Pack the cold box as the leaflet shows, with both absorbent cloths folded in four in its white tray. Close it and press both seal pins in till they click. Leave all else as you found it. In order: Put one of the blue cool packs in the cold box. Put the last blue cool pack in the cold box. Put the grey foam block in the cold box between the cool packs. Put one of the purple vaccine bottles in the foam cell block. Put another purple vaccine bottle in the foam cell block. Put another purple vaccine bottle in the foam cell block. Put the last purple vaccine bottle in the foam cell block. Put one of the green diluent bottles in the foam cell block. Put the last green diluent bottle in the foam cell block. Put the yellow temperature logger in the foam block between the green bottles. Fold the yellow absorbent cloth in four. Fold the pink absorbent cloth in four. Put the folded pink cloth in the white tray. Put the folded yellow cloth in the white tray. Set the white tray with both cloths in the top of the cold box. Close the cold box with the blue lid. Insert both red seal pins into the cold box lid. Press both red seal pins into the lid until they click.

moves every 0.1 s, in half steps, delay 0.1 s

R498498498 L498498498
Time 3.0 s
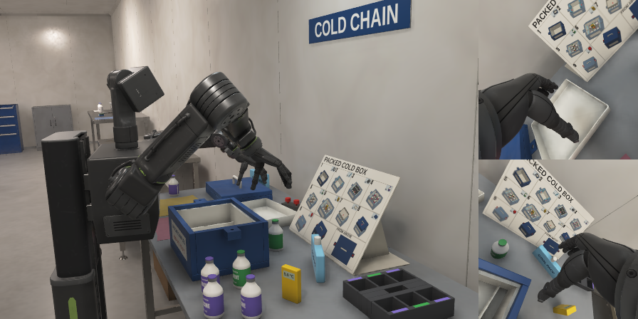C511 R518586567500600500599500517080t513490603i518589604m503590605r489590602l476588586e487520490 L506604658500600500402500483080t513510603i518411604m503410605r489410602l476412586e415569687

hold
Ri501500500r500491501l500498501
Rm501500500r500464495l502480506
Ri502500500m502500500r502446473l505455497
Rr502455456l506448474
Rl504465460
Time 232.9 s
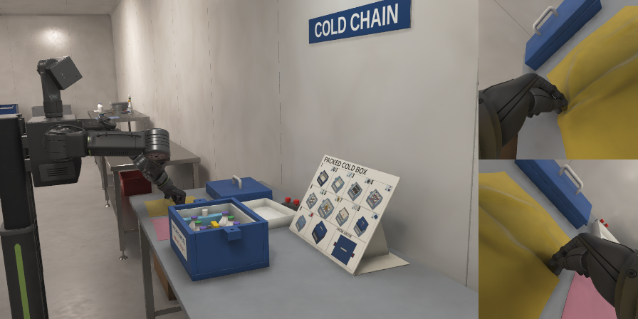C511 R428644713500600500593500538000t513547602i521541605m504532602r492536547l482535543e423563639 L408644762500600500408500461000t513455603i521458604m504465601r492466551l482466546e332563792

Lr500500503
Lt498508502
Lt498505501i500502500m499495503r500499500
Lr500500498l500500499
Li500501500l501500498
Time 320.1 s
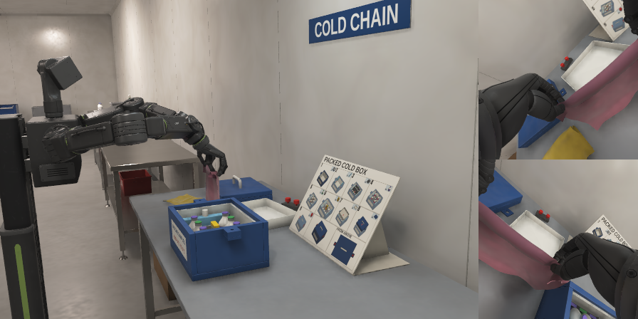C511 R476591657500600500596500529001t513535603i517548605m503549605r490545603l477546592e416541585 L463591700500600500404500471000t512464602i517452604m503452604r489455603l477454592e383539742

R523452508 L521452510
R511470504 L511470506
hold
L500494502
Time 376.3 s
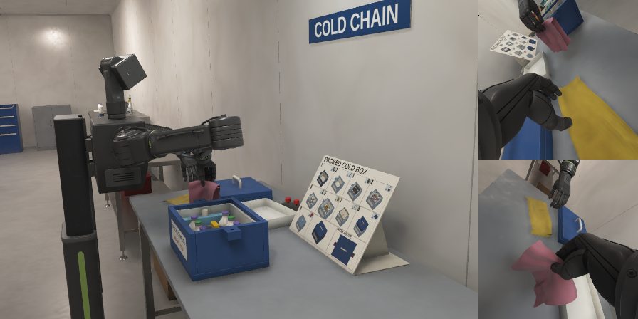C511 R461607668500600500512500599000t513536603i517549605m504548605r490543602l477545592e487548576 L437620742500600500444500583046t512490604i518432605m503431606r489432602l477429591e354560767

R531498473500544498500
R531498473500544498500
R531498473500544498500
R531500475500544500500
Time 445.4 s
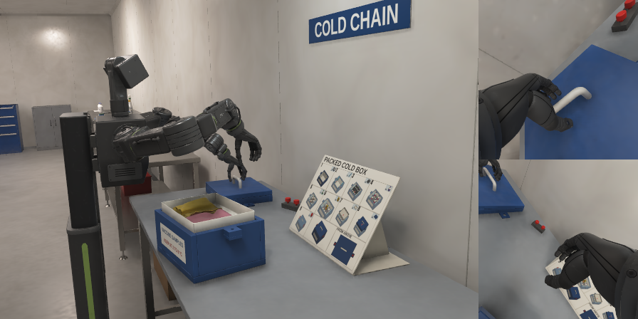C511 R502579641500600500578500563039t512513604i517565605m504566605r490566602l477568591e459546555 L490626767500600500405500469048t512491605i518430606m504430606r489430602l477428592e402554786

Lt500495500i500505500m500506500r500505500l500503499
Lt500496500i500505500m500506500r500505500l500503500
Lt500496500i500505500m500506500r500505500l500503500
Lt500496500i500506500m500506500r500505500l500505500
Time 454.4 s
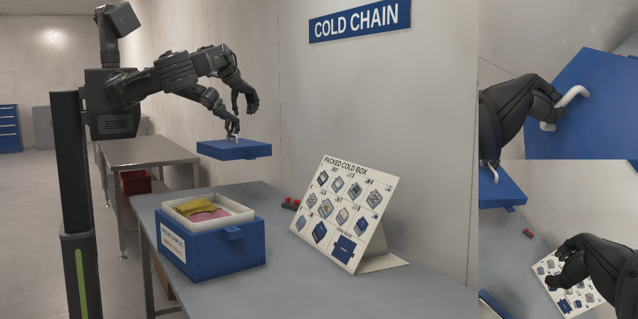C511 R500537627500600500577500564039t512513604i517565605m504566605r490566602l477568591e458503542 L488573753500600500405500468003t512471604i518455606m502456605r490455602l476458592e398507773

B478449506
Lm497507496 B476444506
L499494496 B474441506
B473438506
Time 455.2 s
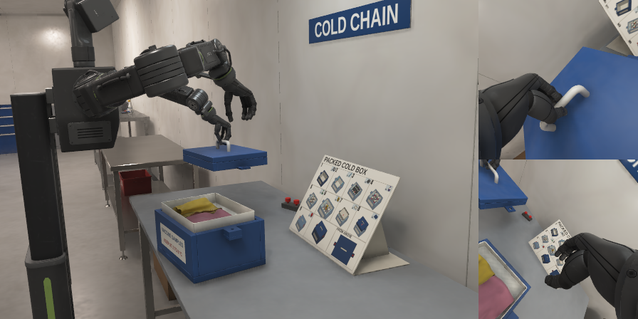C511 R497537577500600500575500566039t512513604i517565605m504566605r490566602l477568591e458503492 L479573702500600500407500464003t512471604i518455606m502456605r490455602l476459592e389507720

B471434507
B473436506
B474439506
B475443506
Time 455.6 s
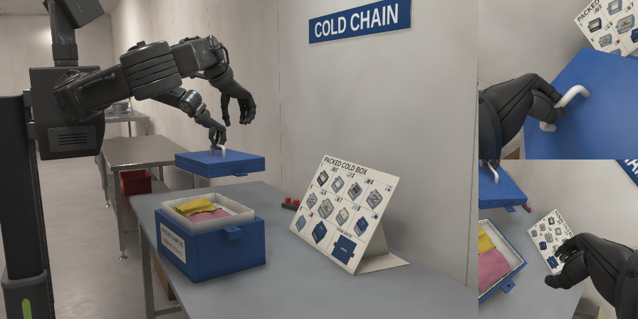C511 R495537549500600500573500568039t512513604i517565605m504566605r490566602l477568591e458503463 L476573673500600500407500462003t512471604i518455606m502456605r490455602l476459592e385507690

Li498520490m502510494 B477447506
B479452505
B481457504
B484463504
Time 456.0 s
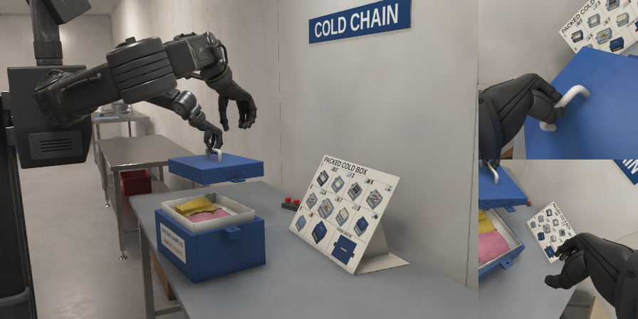C511 R495537526500600501572500569039t512513604i517565605m504566605r490566602l477568591e459503440 L473573651500600500408500461003t512471604i518455606m504456605r490455602l476459592e382507665

Lt499470485m500509495l504503498 B487469503
B490476502
B492483502
Lm502510494l503502499 B495490501
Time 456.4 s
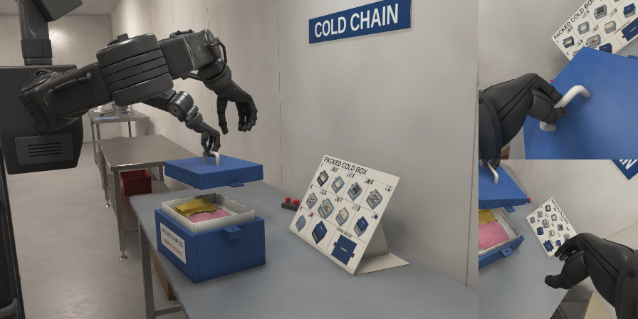C511 R495537514500600501572500570039t512513604i517565605m504566605r490566602l477568591e460503426 L472573638500600501408500460003t512471604i518455606m502457605r490456602l476459592e380507650

hold
hold
hold
hold
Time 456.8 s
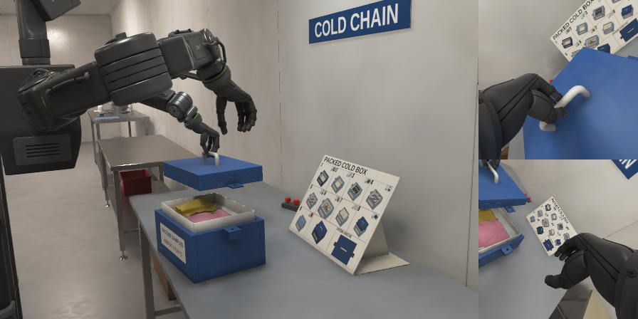C511 R494537513500600500572500570039t512513604i517565605m504566605r490566602l477568591e460503423 L472573637500600500408500460003t512471604i518455606m501457605r490456602l476459592e380507647

hold
hold
L497496483m503510494r500503499l502502499
L497498473
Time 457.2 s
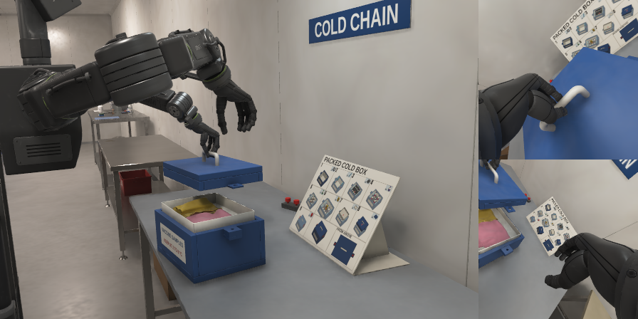C511 R494537513500600500572500570039t512513604i517565605m504566605r490566602l477568591e460503423 L472573636500600500408500460003t512471604i518455606m501457605r490456602l476459592e380507647

L497500453
L495498438
L496498426500502500500
L494498422
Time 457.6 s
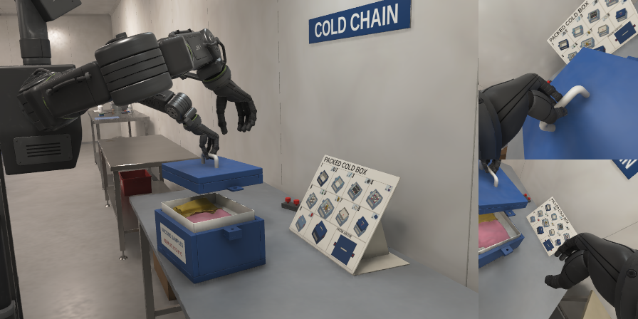C511 R495537513500600500572500570039t512513604i517565605m504566605r490566602l477568591e460503423 L471574629500600500408500460003t512471604i518455606m501457605r489456602l476459592e382507647

L494500422
L494500422e537496489
L494500422500502498500t500469484m503511493l502502499e541494485
L494500424e541494485
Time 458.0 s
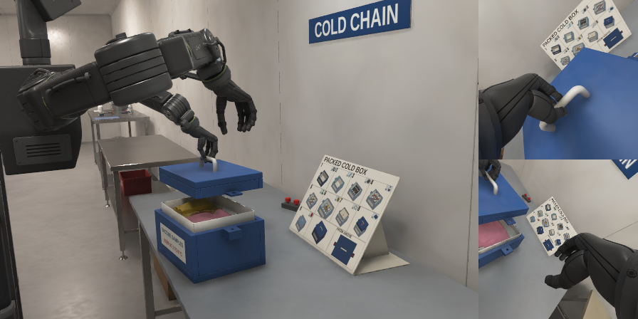C511 R494537513500600500572500570039t512513604i517565605m504566605r490566602l477568591e460503423 L471574616500600501408500461003t512471604i518455606m501457605r489456602l476459592e386507646

L494500424e546496480
L494500422t499470485m501509495
L494502422
L494500424500502500500
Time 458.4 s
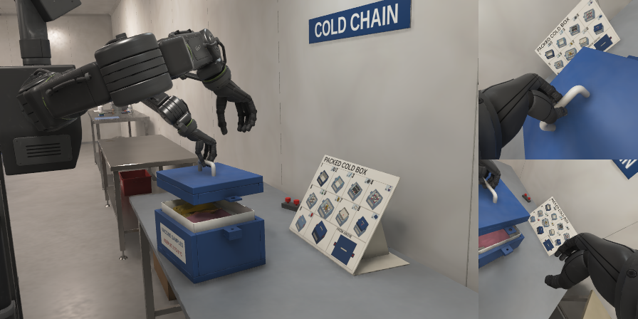C511 R494537513500600500572500570039t512513604i517565605m504566605r490566602l477568591e460503423 L471575604501600501408501461003t512471604i518455606m502457605r489456602l476459592e393507643

L494502424t500469484m503511493
L495502428
L495506442
L495512460e532506482
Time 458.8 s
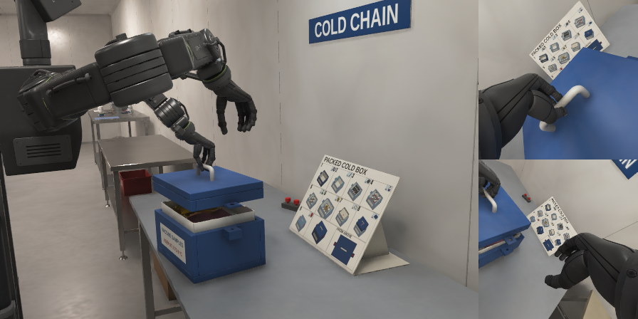C511 R495537513500600500572500570039t512513604i517565605m504566605r490566602l477568591e460503423 L470576591501600501407501462003t512471604i518455606m501457605r489456602l476459591e402507639

L496518479e521508488
L496522491e514508492
L496520499
L496516499
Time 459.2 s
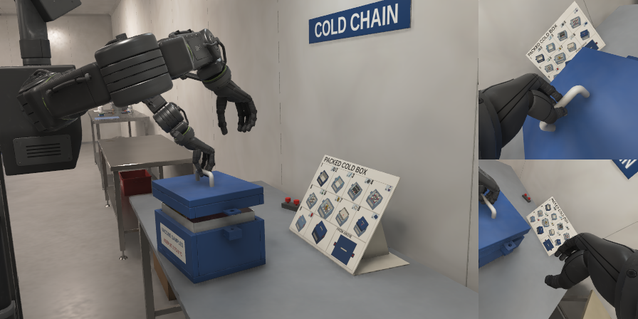C511 R495537512500600500572500570039t512513604i517565605m504566605r490566602l477568591e460503423 L470580587501600501407501462003t512471604i518455606m501457605r489456602l476459591e406509636

hold
hold
Lt499470485m503512493r501503498l501502499
hold
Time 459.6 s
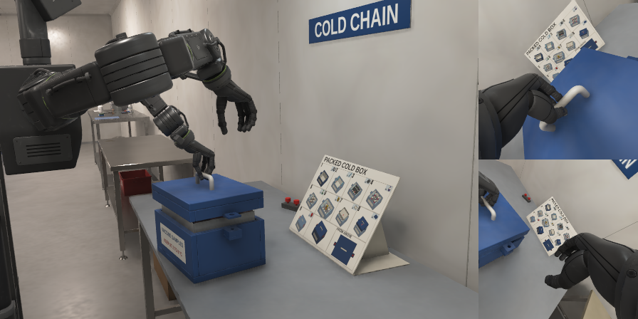C511 R495537513500600500572500570039t512513604i517565605m504566605r490566602l477568591e460503423 L470582587501600501407501462003t512471604i518455606m501457605r489456602l476459591e407510636

hold
Lm501509495
L498496502
hold
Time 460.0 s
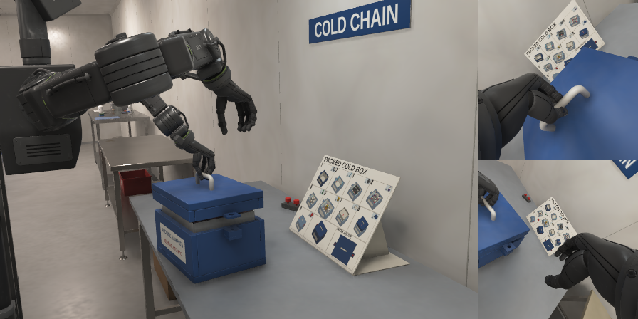C511 R495537513500600500572500570039t512513604i517565605m504566605r490566602l477568591e460503423 L470582587501600501407501462003t512472604i518455606m504457605r490456602l475459591e407510636

hold
L496496501
hold
Lt499469485m501508495r500503499l503502499
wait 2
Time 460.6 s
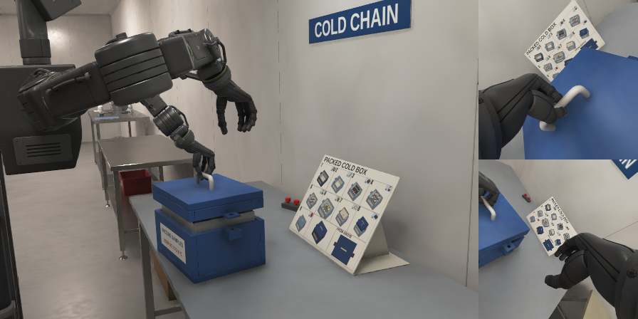C511 R495537513500600500572500570039t512513604i517565605m504566605r490566602l477568591e460503423 L470582588501600501407501462003t512471604i518455606m504457605r490456602l475459591e406510636

L498498502t500469484m499506496l502502499
Li498519491m498505497
L499502504
L499504504m499507496
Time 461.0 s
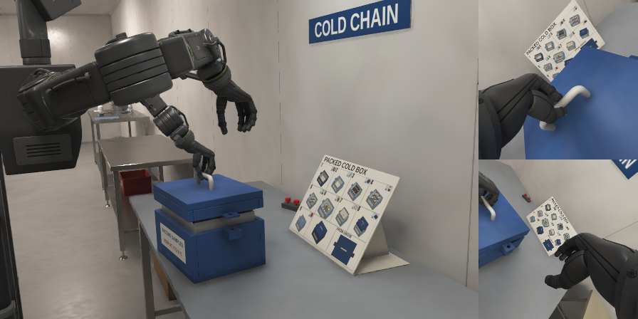C511 R495537513500600500572500570039t512513604i517565605m504566605r490566602l477568591e460503423 L470582588501600501407501462003t512471604i518455606m505456605r489456602l476458591e406510636

L499508504m500509495
L497510504
L498510502i499520490m501510494
L498510502
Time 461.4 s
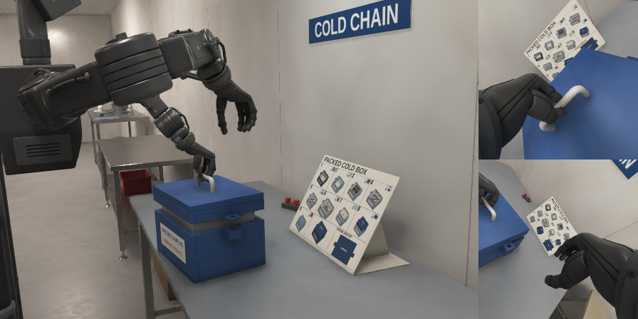C511 R495537513500600500572500570039t512513604i517565605m504566605r490566602l477568591e460503423 L470583588501600501407501462003t512471604i517455606m503457605r489456602l476459591e406511637

L498512500
L498512500m500508495
L496510499
L496506499
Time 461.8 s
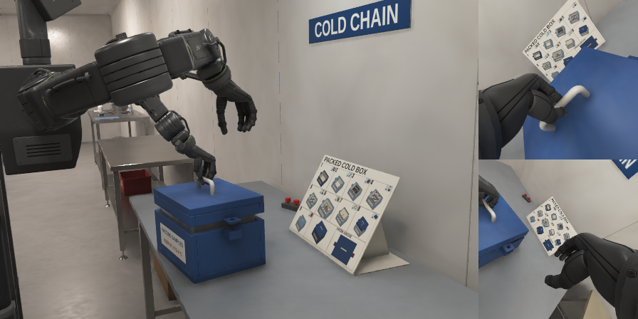C511 R495537513500600500572500570039t512513604i517565605m504566605r490566602l477568591e460503423 L470586589501600501407501462003t512471604i517455606m505457605r489456602l476459591e407513636

L496502499
hold
hold
hold
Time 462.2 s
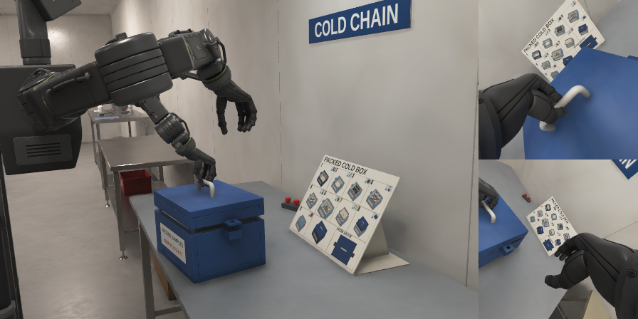C511 R495537513500600500572500570039t512513604i517565605m504566605r490566602l477568591e460503423 L470587589501600501407501462003t512471604i517455606m504457605r489456602l476459591e407514636

L498498500
L498500500
L498504500
L496506499
L496508499
L496510499
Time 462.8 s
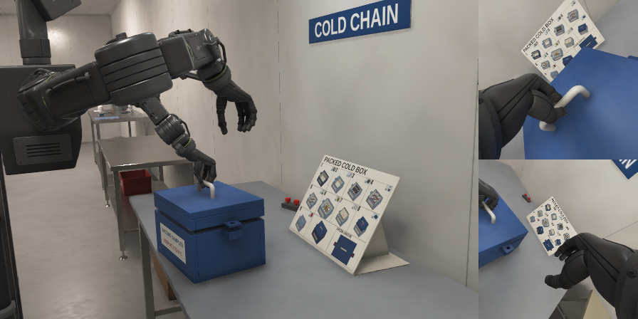C511 R495537513500600500572500570039t512513604i517565605m504566605r490566602l477568591e460503423 L470588588501600501407501462003t512471604i517455606m504457605r489456602l476459591e407515636

L496510499
L496508499
L498506500
L498504500
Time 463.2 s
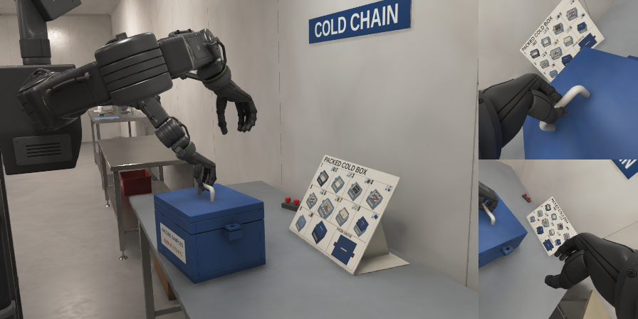C511 R495537513500600500572500570039t512513604i517565605m504566605r490566602l477568591e460503423 L470591588501600501407501462003t512471604i517455606m504457605r489456602l476459591e407516636

hold
hold
hold
L498504500t501471486i499515493l503501500
Lt500479492i500510496m500505497
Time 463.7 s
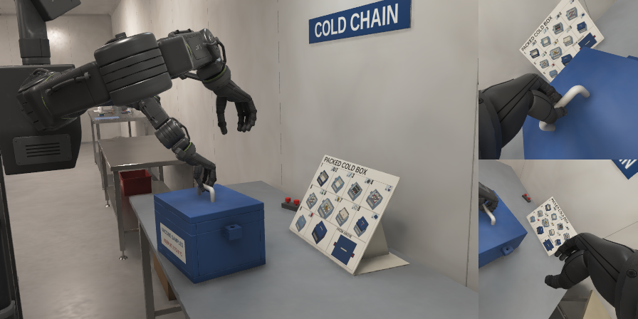C511 R494537513500600500572500570039t512513604i517565605m504566605r490566602l477568591e460503423 L470591588501600501407501462002t512471604i517456606m504457605r489456602l476459591e408516636

Lt498494499i501490502m500493501r502509492l504503498
L498502500t498517503i501469502m500474504r503515476l509511486
Lt499534501i503461500m500462503r502512463l509513471
Li501470499m501463500r501508461l505507464
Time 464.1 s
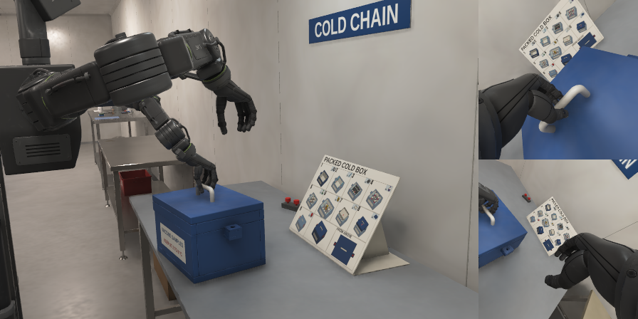C511 R495537513500600500572500570039t512513604i517565605m504566605r490566602l477568591e460503423 L470592588501600501407501462027t511480606i520438608m505443608r491463592l481465585e408517636

Lt501521497i500482496r500500471l499499472
L492496499500500500500t501513497i499491497m501488497r500498486l498496486
Lt501507498r500499496l500499496
Lt501502500i500499500m500498499r500500498l500500498
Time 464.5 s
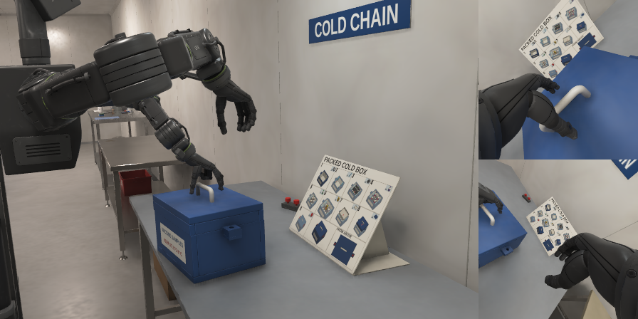C511 R494537512500600500572500570039t512513604i517565605m504566605r490566602l477568591e460503423 L470591588501600501407501462080t512508604i520412605m506412606r492466556l482467551e407517636

L500494502t500491501i500509501m500505500
L500484500t500485501i500515501m500511500e503486496
L498466500t500489501m500512500e498474502
L496450499i500504500m500511500e496466501
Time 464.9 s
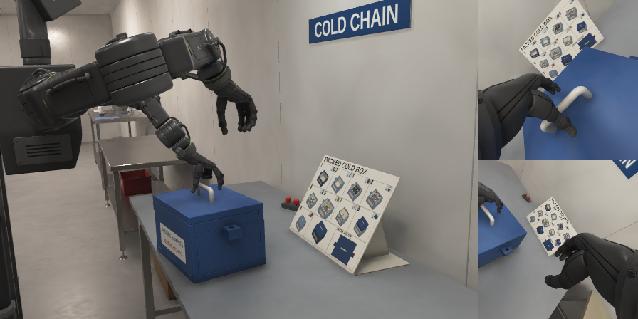C511 R495537513500600500572500570039t512513604i517565605m504566605r490566602l477568591e460503423 L470590588500600501407501463067t512501605i520423606m506419605r492466555l482467550e407516636

L496440499t500498499i500504500m500505500
L496436499t500498498i500503500m500505500
L498442500t500502500
L498452502t500487500i499509500m500510499r500500499l500500498
